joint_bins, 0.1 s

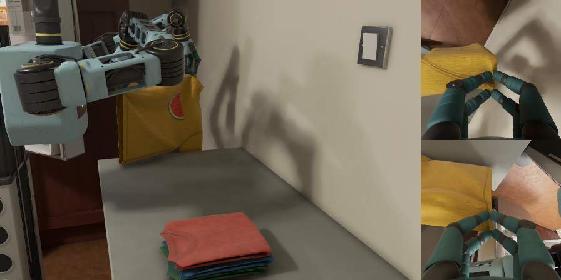R joints 97 -13 -72 92 -75 78 71, 216 232 1088, -26 41 -88, -81 -58 -3, 0, tips 19 -9 128, 19 6 127, -19 8 129, -19 -6 128. L joints 99 73 -75 97 -103 106 57, 492 448 1095, 25 23 -94, 75 57 34, 0, tips 18 10 129, 19 -5 127, -19 -7 128, -19 8 129. Torso joints 666. Base. Camera 233 -1050 1292, 22 93 -30, 98 -22 2

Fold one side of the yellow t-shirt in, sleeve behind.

129 129 127 129 130 131 131 0 128 128 128 128 128 128 128 128 128 128 128 128 127 124 128 130 129 126 130 0 128 128 128 128 128 128 128 128 128 128 128 128 128 128 128 128
